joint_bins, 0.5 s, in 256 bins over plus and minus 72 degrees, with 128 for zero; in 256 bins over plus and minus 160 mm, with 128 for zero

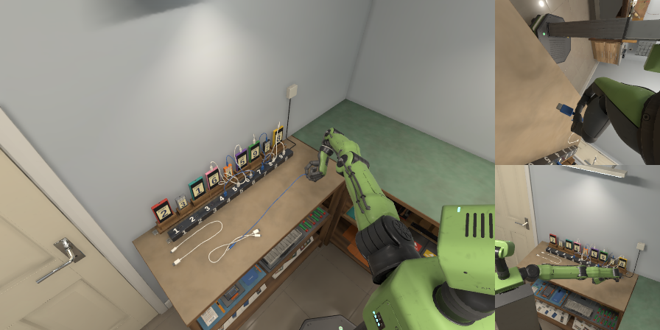R joints -59 72 16 108 -44, 87 -677 128, 83 -4 -56, -16 94 -30, 0, tips 17 37 107, 19 51 109, 7 45 62, -10 43 56. Torso joints 750. Base. Camera 426 104 1041, -6 -70 -72, -99 11 -3

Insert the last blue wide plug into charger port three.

127 127 127 127 130 0 127 125 129 127 130 130 128 128 128 128 128 128 128 128 128 128
